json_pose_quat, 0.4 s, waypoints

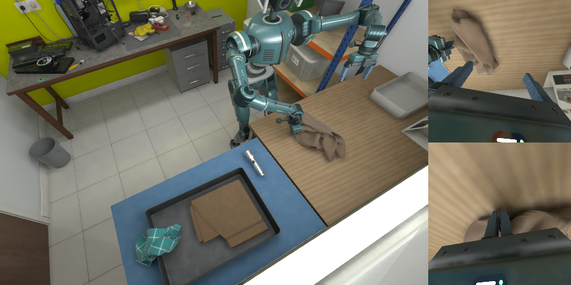R 467 -49 20, 6 20 -98, -94 34 1, 6. L 462 229 317, 17 -8 -98, 36 93 -1, 110. Base. Camera 910 -745 1021, -50 21 -84, 44 90 -4
{"right": {"position": [0.467, -0.049, 0.020], "rotation": [0.081, -0.571, 0.815, 0.064], "gripper": 0.006}, "left": {"position": [0.462, 0.229, 0.317], "rotation": [0.093, 0.180, 0.979, -0.023], "gripper": 0.110}, "base": [0.000, 0.000, 0.000]}

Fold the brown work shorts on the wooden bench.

{"right": {"position": [0.472, -0.052, 0.083], "rotation": [0.082, -0.570, 0.815, 0.064], "gripper": 0.005}, "left": {"position": [0.503, 0.213, 0.317], "rotation": [0.137, 0.273, 0.951, -0.045]}}
